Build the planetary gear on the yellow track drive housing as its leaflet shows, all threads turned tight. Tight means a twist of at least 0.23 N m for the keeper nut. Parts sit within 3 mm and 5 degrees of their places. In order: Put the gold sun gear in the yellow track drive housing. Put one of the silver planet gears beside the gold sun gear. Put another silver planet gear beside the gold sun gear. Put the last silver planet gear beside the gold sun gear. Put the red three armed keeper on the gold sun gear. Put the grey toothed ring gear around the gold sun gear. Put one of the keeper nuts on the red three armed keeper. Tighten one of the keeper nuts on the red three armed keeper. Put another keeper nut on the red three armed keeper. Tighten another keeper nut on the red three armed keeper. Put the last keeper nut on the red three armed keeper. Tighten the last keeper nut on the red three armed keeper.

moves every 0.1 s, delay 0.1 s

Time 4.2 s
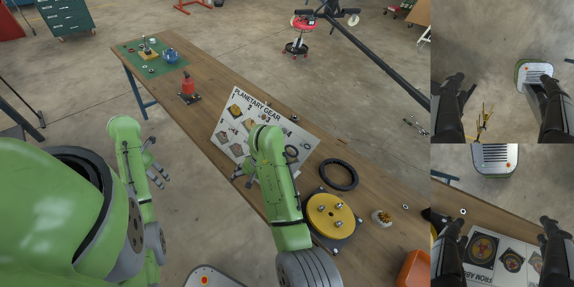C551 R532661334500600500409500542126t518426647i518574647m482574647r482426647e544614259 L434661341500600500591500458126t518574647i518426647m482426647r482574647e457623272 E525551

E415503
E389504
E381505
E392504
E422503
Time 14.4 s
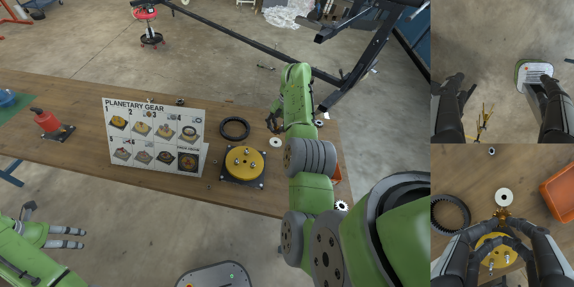C552 R564653388500600500573500432009t518488646i518513646m482505643r482495643e553595310 L380659276500600500597500523126t518574647i518426647m482426647r482574647e441621237 E487553

R472499477500488500500
R467498473500485500500
R463498471500483500500
R461499470500483500500
R461499469499482500500
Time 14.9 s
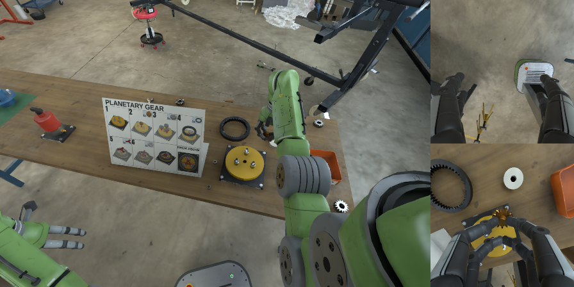C552 R548653375500600501588500452009t518488646i518513646m482505643r482495643e545598296 L380659276500600500597500523126t518574647i518426647m482426647r482574647e441621237 E487553

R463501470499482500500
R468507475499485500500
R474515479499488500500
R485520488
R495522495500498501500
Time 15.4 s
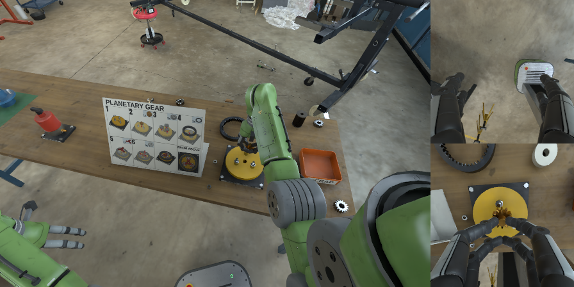C552 R531658363501600500597499477009t518488646i518513646m482505643r482495643e541602286 L380659276500600500597500523126t518574647i518426647m482426647r482574647e442621237 E487553

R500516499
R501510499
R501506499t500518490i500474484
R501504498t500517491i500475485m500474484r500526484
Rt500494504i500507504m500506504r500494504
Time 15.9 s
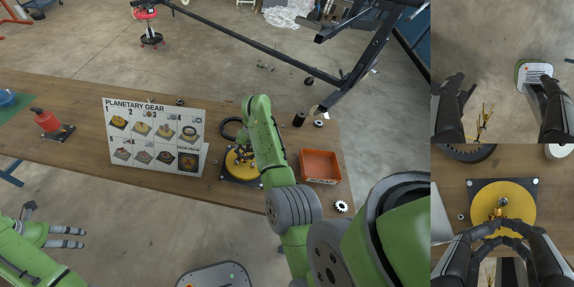C552 R531664362500600500597500478000t518494643i518504642m482505643r482495643e541605286 L380659276500600500597500523126t518574647i518426647m482426647r482574647e441621237 E487553

Rt500502500i500494498m500493498r500507498
Rt500496502i500506503m500505503r500495503
Rt500502499i500496499m500496499r500504499
Rt500498502i500505503m500504502r500496502
Rt500502500i500497499m500496499r500504499
Rt500499501i500504501m500503501r500497501
Ri500503501m500502501
Rr500497501
